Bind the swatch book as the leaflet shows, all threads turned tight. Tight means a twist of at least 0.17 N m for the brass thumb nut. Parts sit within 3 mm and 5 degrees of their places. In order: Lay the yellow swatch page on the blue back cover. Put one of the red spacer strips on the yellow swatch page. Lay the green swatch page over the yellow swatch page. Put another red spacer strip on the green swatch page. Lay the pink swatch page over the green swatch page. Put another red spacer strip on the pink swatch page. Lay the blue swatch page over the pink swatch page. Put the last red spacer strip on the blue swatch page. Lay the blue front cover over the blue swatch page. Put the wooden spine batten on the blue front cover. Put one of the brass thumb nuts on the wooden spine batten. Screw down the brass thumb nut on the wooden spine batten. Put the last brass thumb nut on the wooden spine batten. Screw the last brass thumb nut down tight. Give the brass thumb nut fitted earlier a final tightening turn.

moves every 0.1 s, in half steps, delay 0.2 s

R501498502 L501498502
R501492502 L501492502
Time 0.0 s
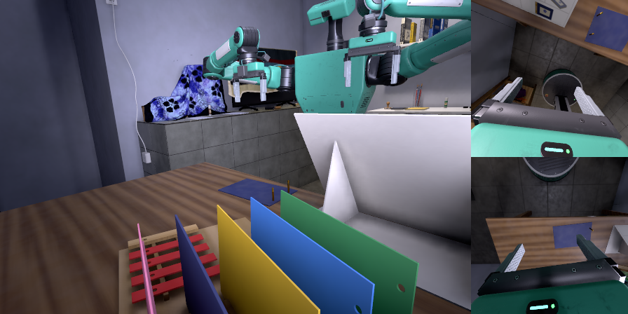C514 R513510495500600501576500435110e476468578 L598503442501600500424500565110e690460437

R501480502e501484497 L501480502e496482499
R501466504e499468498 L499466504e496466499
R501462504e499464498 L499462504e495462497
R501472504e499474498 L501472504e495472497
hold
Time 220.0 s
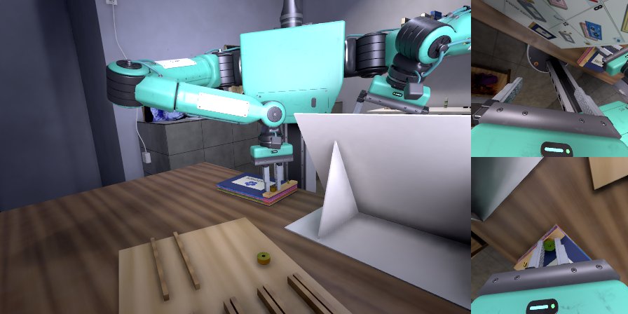C514 R524572427500600500401500485022e436492416 L586532406488589545415468542110e683472400

R498510501500522500500e497512503
R498510501500516500500
R498510501500514500500
R499510503500514500500
R499510503500514500500
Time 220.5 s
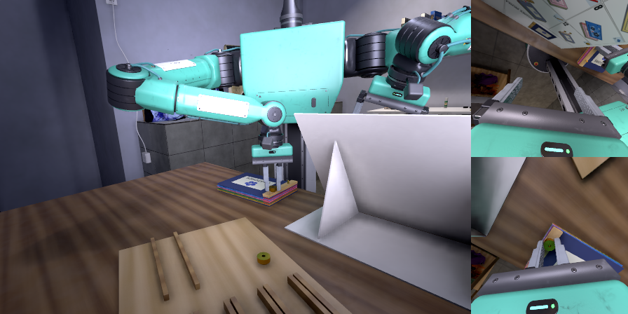C514 R524572427500600500400500504022e435493417 L586533406488589545415468542110e683472400

R498510501500512500500
hold
hold
R499506503500502500514
R499504503
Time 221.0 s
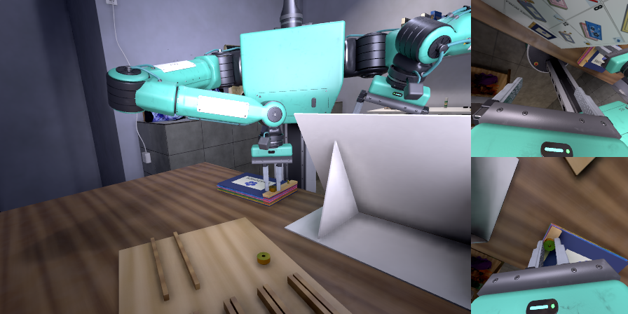C514 R524572427499600500401499513022e435495417 L586532406488589545415468542110e683472400

R499500503
R499488503
R499466503
R499450496499498498506
R493450471500486500500
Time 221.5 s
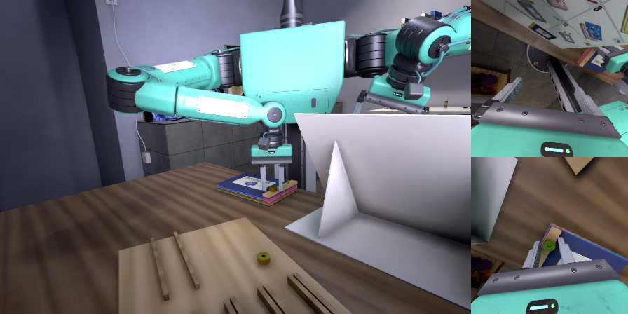C514 R524572427499600500401499513036e435494417 L586532406488588545415468541110e683472400

R486462444500474500500e485450505
R484478423500466500500
R484492417500464500500
R484498415500462500500
R483498413500462500500
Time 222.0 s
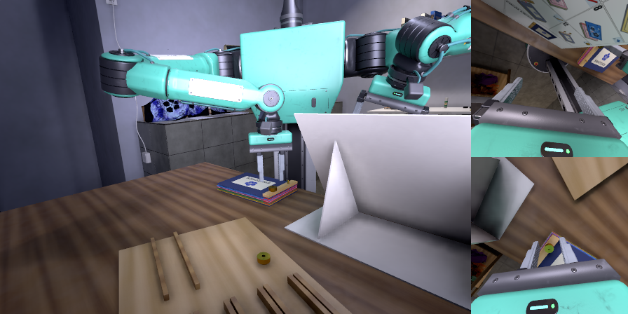C514 R522562416500600500400500497042e432484418 L586532406488589545415468542110e683472400

R484498415498462501500
R483498413498462501500
R484498415500462500500e508490493
R483498413500462500500e515488489
R484498415498462501500e517494488
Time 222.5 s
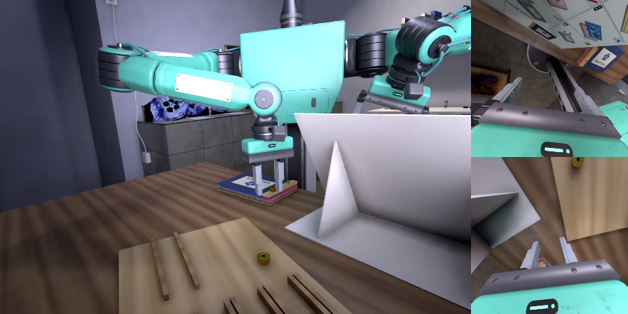C514 R517561393500600500407500463042e432481418 L586532406488589545415468542110e683472400

R484498415498462501500
R483498413499460498500
R484500417499462498500
R485512427498466501500
R487524439498472501500
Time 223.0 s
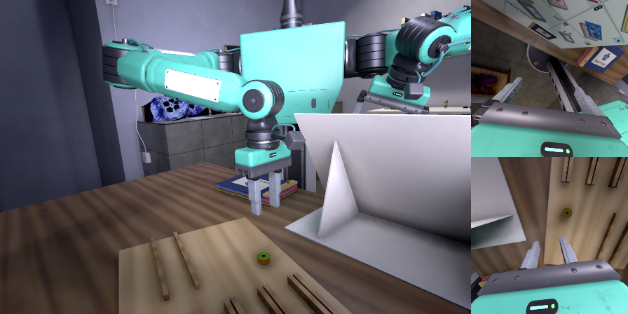C514 R512561366500600501428501430042e438481414 L586532406488589545415468542110e683472400

R490534463498482501500
R495534485
R497526499
R498514501
hold
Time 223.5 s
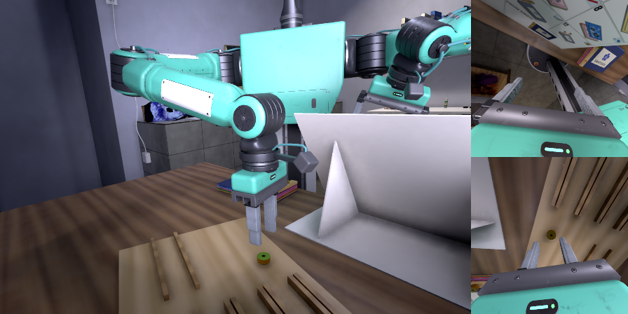C514 R510569355500600500441500419042e442486412 L586532406488589545415468541110e683472400

hold
hold
R498512501499498498500
R497526499501498497500
R497532499
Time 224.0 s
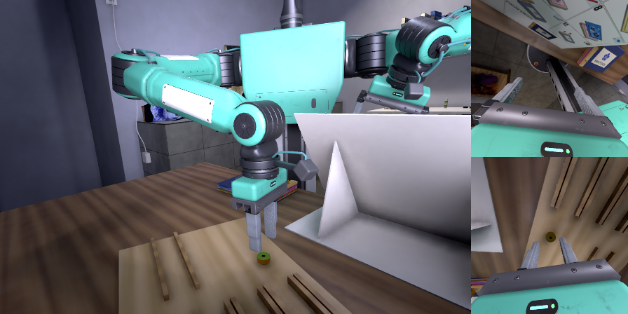C514 R510570355500600500441499419042e442486411 L586532406488589545415468542110e683472400

R497526499
R498522501
R499518503
R499512503
hold
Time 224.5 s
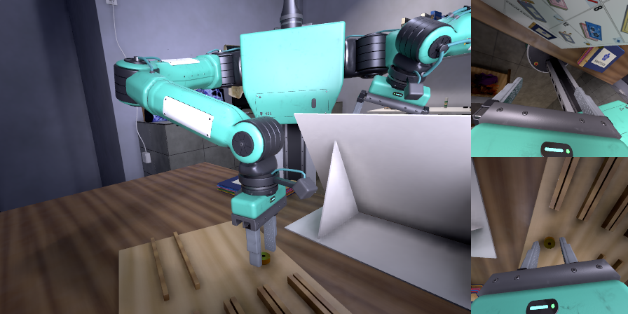C514 R510577354501600501442501419042e443491411 L586532406488589545415468541110e683472400

hold
R499498503500498500460
R499498503500498500460
R501498502500500500468
hold
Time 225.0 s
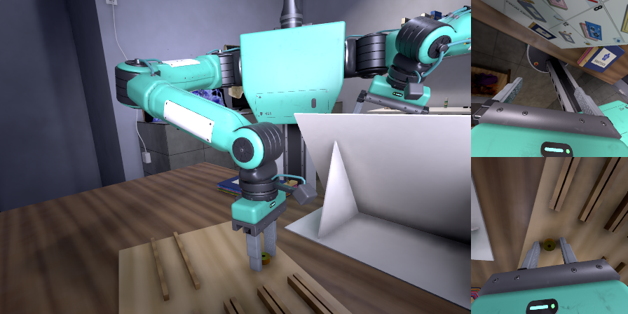C514 R510579354500600500443501418023e444492411 L586532406488589545415468542110e683472400

hold
hold
R499470503
R497442503
R497418503
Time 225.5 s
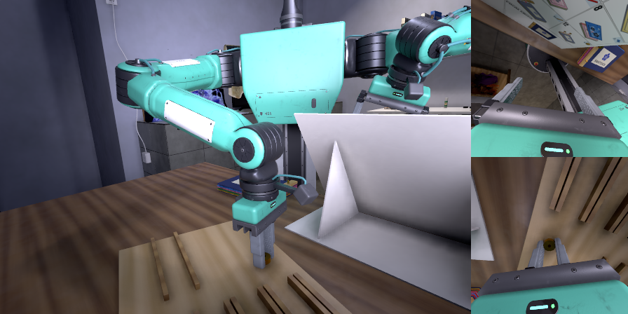C514 R510577354500600501442501418023e443491411 L586533406488588545415468541110e683472400

R495414512501502502500
R487426538502510506500e478450511 Le497502497
R478452570503518510500e468458517
R469482594506526513500e465474522
R467508607507530515500e464488524
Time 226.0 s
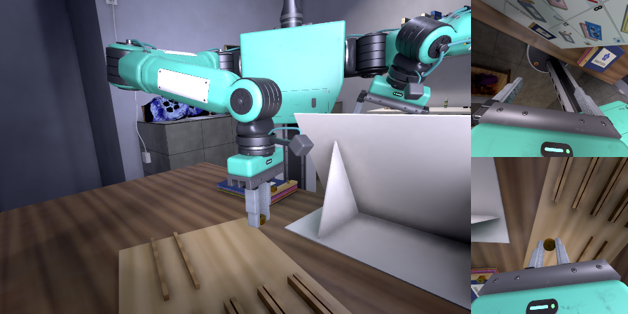C514 R508559361497600501437499423023e437479414 L587532406488588545415468542110e683472400

R470518610505532515500
R475520613503534516500
R484516614502536514500
R495514615499536511500
R505510614499536509500e492504507
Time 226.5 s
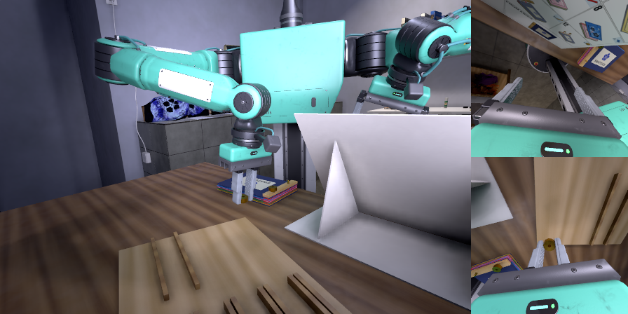C514 R501562390485599507417492444023e429477420 L586532406488589545415468541110e683472400

R517506608495538506500
R533500599494538502500
R545498595494538500500
R556492585492538496500
R567488577491538492500e538520473
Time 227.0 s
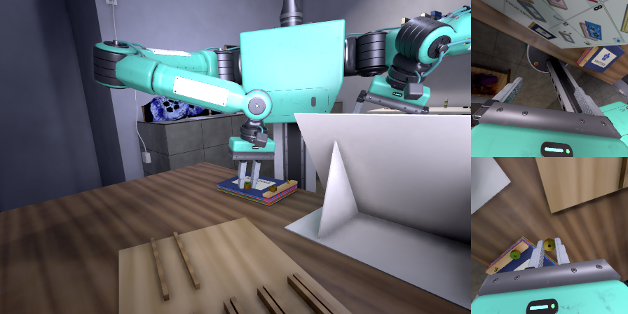C514 R507563418484598508404486476023e429480420 L586532406488589545415468541110e683472400

R574484569491538490500
R580484567490536488500
R583482562489536487500
R578484555491534486500
R559498540494524489500
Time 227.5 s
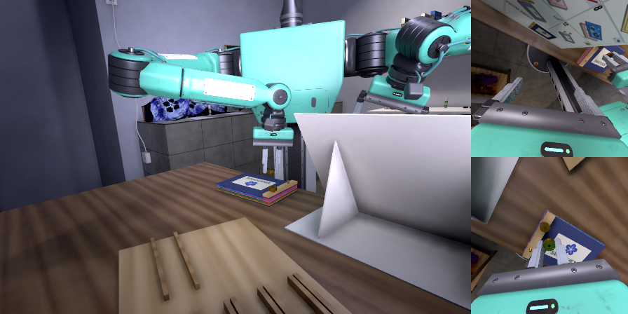C514 R528559436494600503401494511023e443487411 L586532406488589545415468542110e683472400

R537512524496514493500
R516514512497508497500
R506508506499504498500
R501502504
R501500504
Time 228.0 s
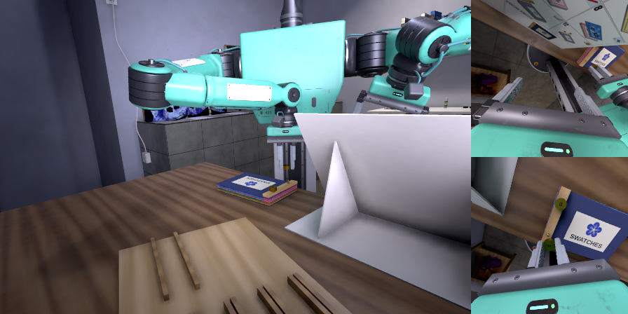C514 R537561442500600500403500524023e453494408 L586532406488589545415468542110e683472400

hold
hold
hold
R498512501
R500526500e501512502
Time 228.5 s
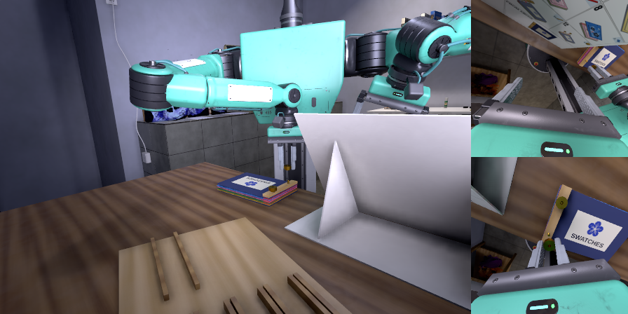C514 R537561442500600500403500524023e453494408 L586533406488589545415468541110e683472400

R503532501e504514501
R503528501
R501522502
R498516501
R499512503
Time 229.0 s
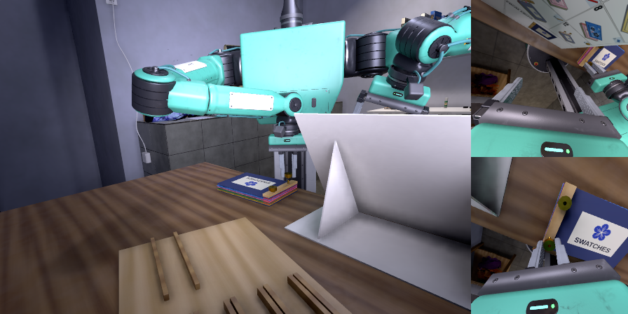C514 R538569442500600500403500524023e454498408 L587532406488589545415468541110e683472400

R499510503
R501508502
R501506502
hold
R499502503
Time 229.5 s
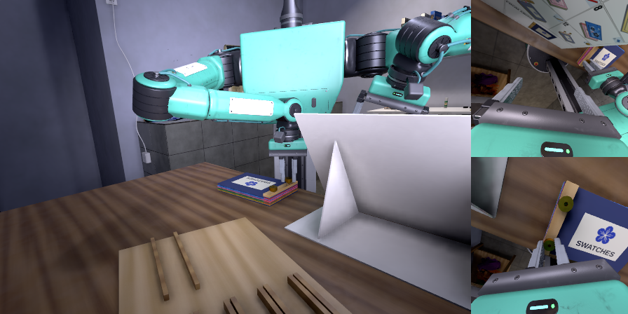C514 R538571442500600500403500524022e454500408 L586532406488589545415468542110e683472400

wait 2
R499500503500514500504
R499498503500528500500
R499498503500538500500
R499498503499544498500
R499498503499536498500e494514508
R499498503500524500500
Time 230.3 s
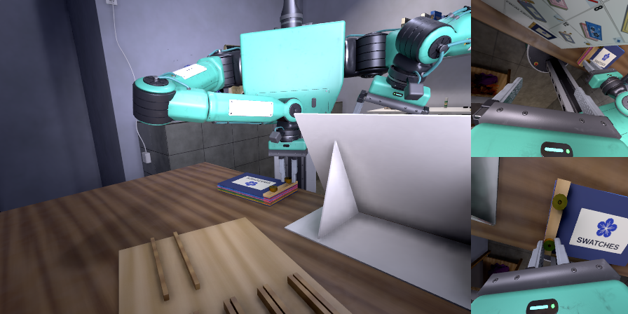C514 R538571442500600500410500544022e452504410 L586533406488589545415468541110e683472400

R499498503500518500500
R499500503500518500500
R499500503500516500500
R499500503500518500500
R499500503500522500500
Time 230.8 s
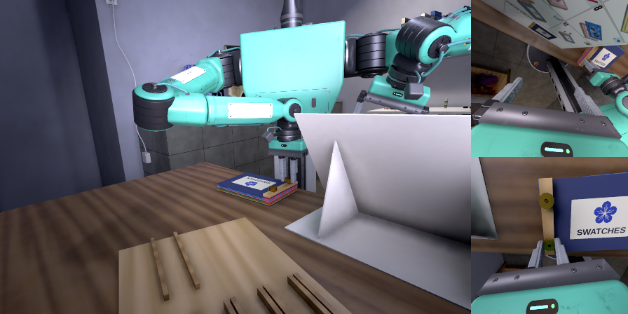C514 R538571442500600500422500562022e452507411 L586532406488589545415468542110e683472400

R499500503500522500512
R499500503500494500500
R499498503500458500500e503474491
R501496502500426500500
R501498502500408500500e515446481
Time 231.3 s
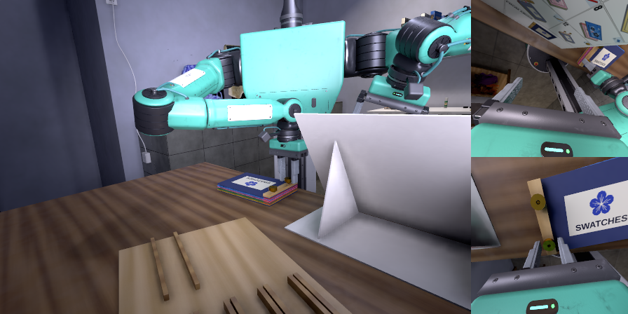C514 R538571442500600500425500566034e452506411 L586532406488589545415468541110e683472400

R501498502500402500500
R499496503500402500500
R499496503500402500500e514446485
R499496503498400501500
R499498503498400501500
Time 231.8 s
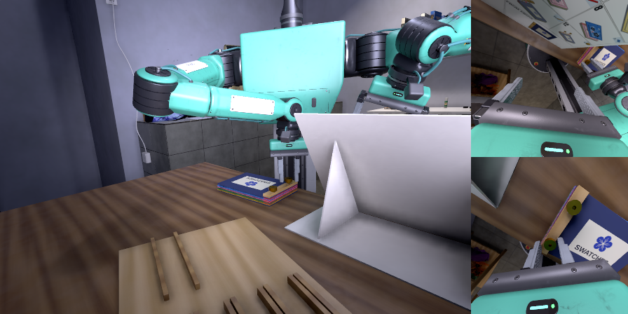C514 R538571442500600500401500488034e456493406 L586533406488589545415468541110e683472400

R499498504500402500500e522452491
R499498503500402500500
R499498503501402502500
R501498502501402502500e527448492
R499498503500402500500
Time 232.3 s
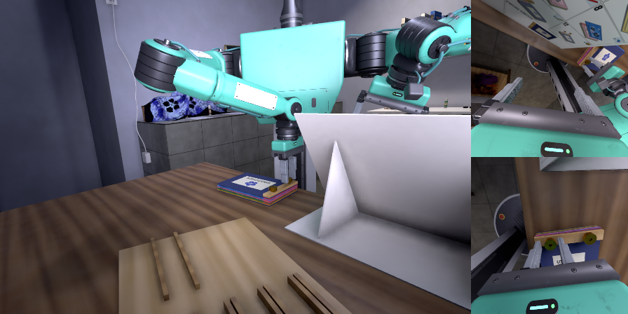C514 R538571442500600500449500414034e462480403 L586533406488589545415468541110e683472400

R499498503500400500500
R499498503500404500500e531452499
R501498502500418500500
R499498503500440500484
R499500503500488500500
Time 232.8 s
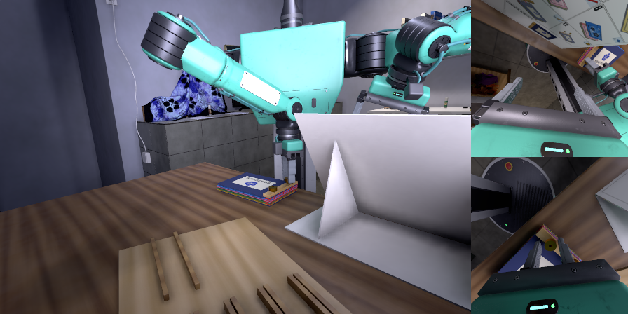C514 R538570442500600500535500406034e470467402 L586532406488589545415468542110e683472400

R499498503500536500500
R499500503500572500500e477534501
R499500503500588500500
R499500503499572498493
R497500503499548498500
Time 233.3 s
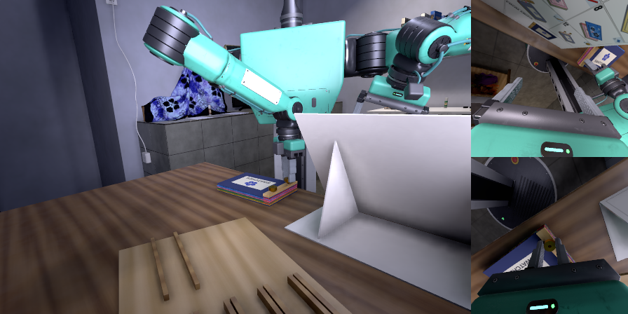C514 R538570442500600500526500403023e468470402 L586533406488589545415468541110e683472400

R497500503500536500504e488512502
R497500503500534500500
R499500503500534500500
R499502503500538500500
R499502503500560500500
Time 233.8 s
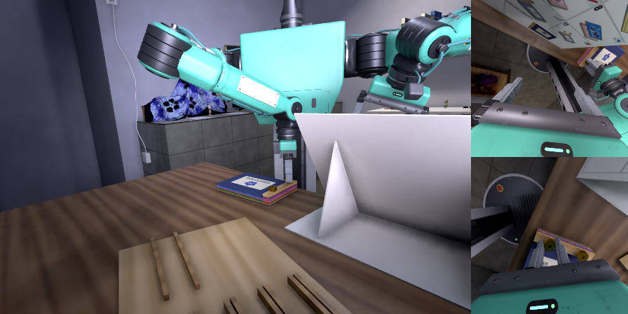C514 R538570442500600500478500402023e464476403 L587533406488589545415468541110e683473400

R499502503502580499500e477538507
R499502504502570499500
R499502504500548500500
R499502504499536498500
R499502504499534498500
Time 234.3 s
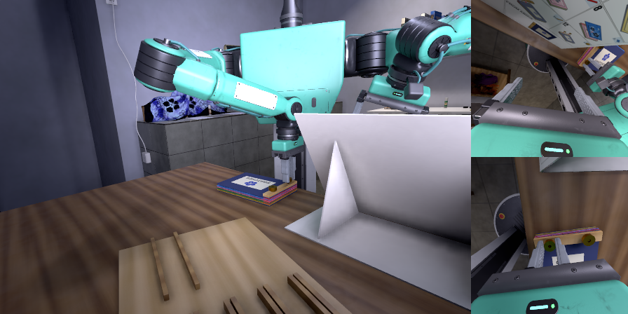C514 R538570441500600500431500427023e460484404 L586532406488589545415468542110e683472400

R499502504500532500500
R499502504502536499500
R499502504501560497500e486526509
R499502504499580498500
R499502504500570500500
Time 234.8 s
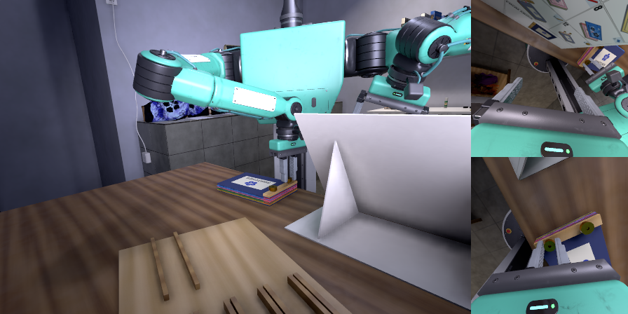C514 R538570441500600500412499453023e458489405 L586533406488589545415468541110e683472400

R499502503502548499500
R501502502501536497500
R501502502499534498500
R501500502499534498500
R501500502500538500500e494518506
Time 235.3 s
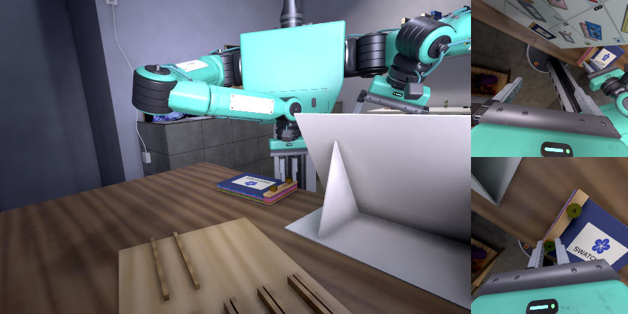C514 R538571442500600500400500508023e454498408 L586532406488589545415468542110e683472400

R501500502499558498500
R501500502499580498500e486536515
R501500502499580498500
R501500502499564498511
R501500502499530498500
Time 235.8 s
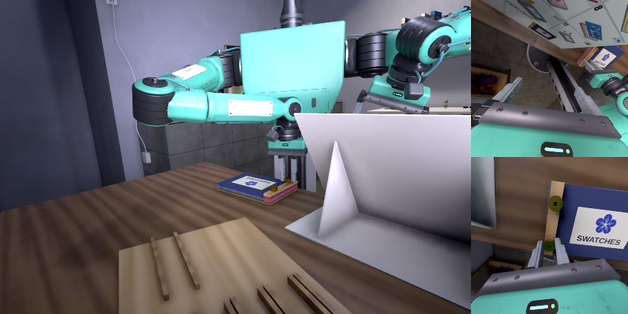C514 R538571442499600500418500557023e452505411 L586532406488589545415468541110e683472400

R501500502500498500500
R501500502500482500500
R498500501500480500500
R498498501500480500500
R499498503500474500500
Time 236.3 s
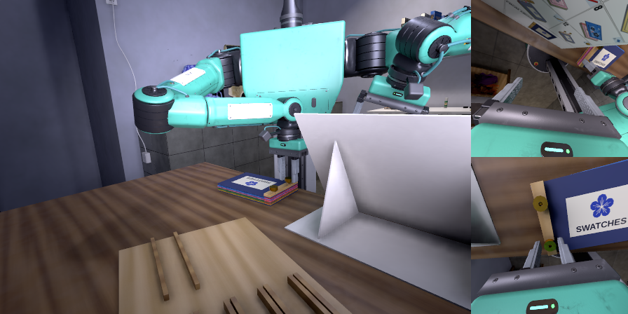C514 R538571442500600500426500567034e452507411 L587533406488589545415468541110e683472400

R499498503498448501500e507468487
R499498503498418501500
R501496502500404500500e515446483
R501498504500402500500
R499498503500400500500
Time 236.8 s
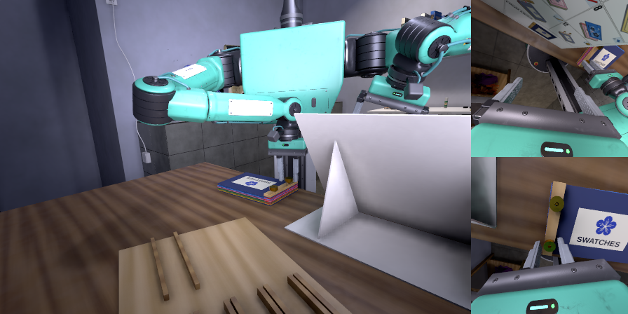C514 R538571442500600500403500524034e454498408 L586532406488589545415468542110e683472400

R499498503500402500500e519448488
R499498503501400502500
R501498502501402502500
R501500502500400500500e524448490
R499500503500400500500
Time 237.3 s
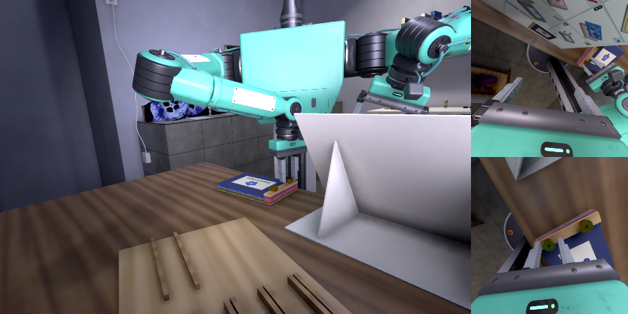C514 R538570442500600500416500445034e458487405 L586532406488589545415468542110e683472400

R499498504500400500500
R499498503500402500500e522454495
R499498503500402500500
R499500503498404501500e530452497
R499500503498418501500
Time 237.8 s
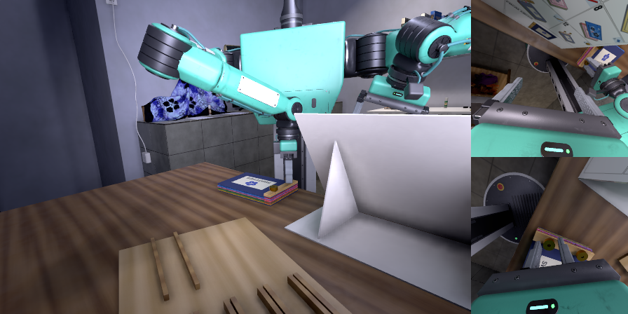C514 R538570442500600500501500400034e467472402 L586532406488589545415468542110e683472400

R499498503500434500500
R499498503500462500500
hold
hold
R499498503500526500484
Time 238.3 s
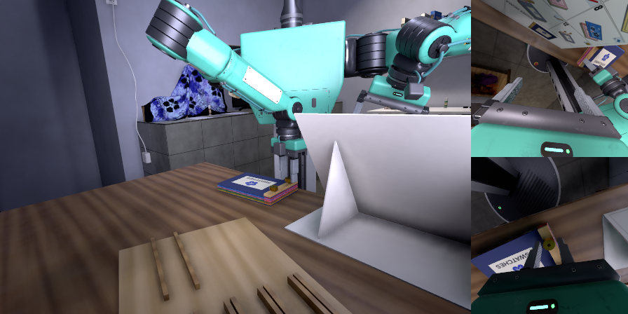C514 R538570442500600500555500416034e471466402 L587532406488589545415468541110e683472400

R499498503500552500500e481520500
R499500503502576499500
R498500501499590498500
R498500501499598498500e468548506
R499502503500600500492
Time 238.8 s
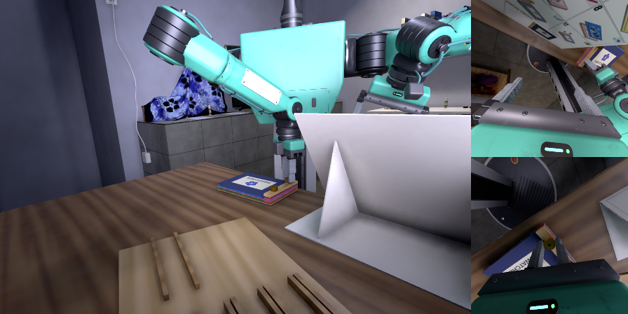C514 R538570442500600500525500403024e468470402 L587532406488589545415468541110e683472400

R499502503500600500500e475546506
R499502503499598498500
R499502503499598498500
R498502501501600497500e473552515
R498502501501600497500
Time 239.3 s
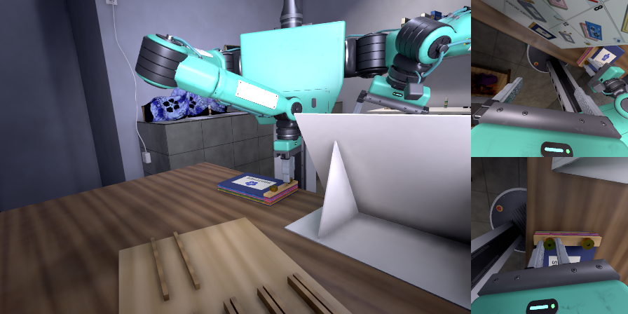C514 R538570442500600500432499426024e459486404 L587533406488589545415468541110e683473400

R498502501499600498500
R499502503500600500500e480552515
R499502503500600500500
R499502503499600498500e483548518
R499502503499596498500
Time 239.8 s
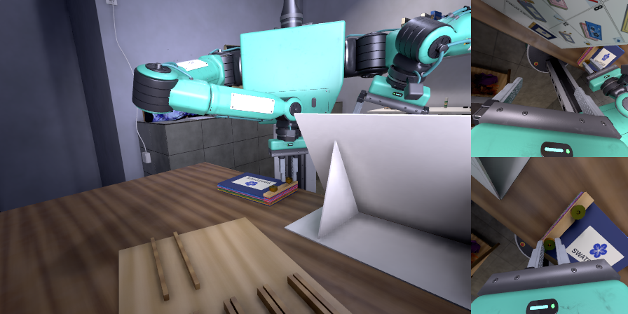C514 R538571442499600500400500509024e454499408 L586533406488589545415468541110e683472400

R499502503501582497500
R499502503501560497510
R499500503500512500500e496502501
R499500503500464500500
R501498502500428500500
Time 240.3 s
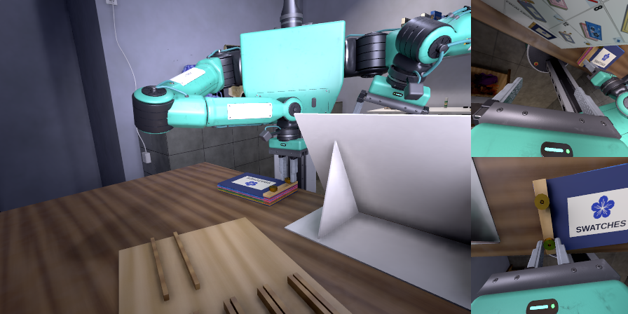C514 R538571442500600500430500571033e451508412 L586533406488589545415468541110e683472400

R501498502500410500500e511450482
R501496502498402501500
R499496503498400501500
R499498503500400500500e512448486
R499498503500402500500
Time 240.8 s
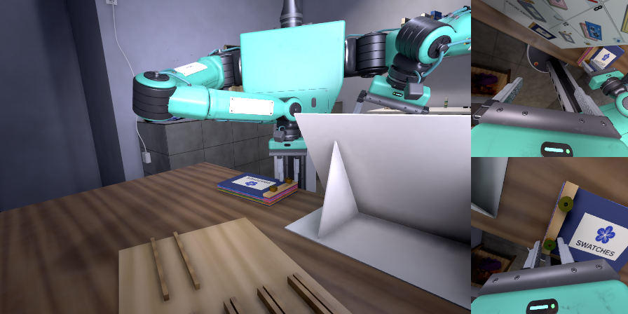C514 R538571442500600500400500506034e455496407 L586533406488589545415468541110e683472400

R499500503501402502500e523446486
R499500504501400502500
R501498502500402500500
R499498503500402500500e520452491
R499498503500400500500
